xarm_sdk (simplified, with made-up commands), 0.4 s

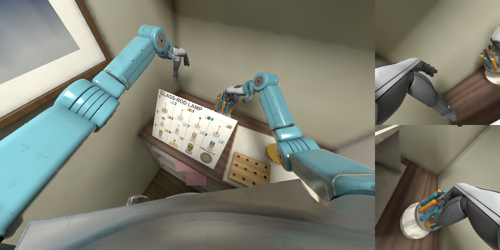R 554 -303 203, -1 0 -100, 89 46 -1, 2, tips 15 34 124, 16 58 126, 6 45 63. L 656 -57 355, 10 -11 -99, -80 58 -15, 96, tips 15 12 123, 21 -106 124, 4 -106 125. Base. Camera 100 -10 701, 57 -8 -82, -14 -99 0
right.set_servo_cartesian([554.4, -303.1, 202.8, -179.6, -0.4, 117.3])
right.set_gripper_position(21)
right.move_thumb(15.1, 34.0, 124.4)
right.move_index(15.8, 57.8, 125.7)
right.move_middle(6.4, 44.8, 62.9)
left.set_servo_cartesian([655.7, -57.1, 355.4, -171.4, -1.7, -126.2])
left.set_gripper_position(850)
left.move_thumb(15.2, 12.0, 123.1)
left.move_index(21.2, -105.7, 124.2)
left.move_middle(4.1, -106.2, 125.3)
base.move(0.0, 0.0, 0.0)

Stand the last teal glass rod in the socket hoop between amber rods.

right.set_servo_cartesian([554.3, -303.1, 202.9, -179.6, -0.4, 117.0])
right.set_gripper_position(66)
right.move_thumb(14.8, 30.9, 124.4)
right.move_index(15.8, 60.0, 125.8)
right.move_middle(6.3, 44.9, 62.9)
left.set_servo_cartesian([655.5, -57.3, 355.5, -171.4, -1.7, -126.2])
base.move(0.0, 0.1, 0.0)
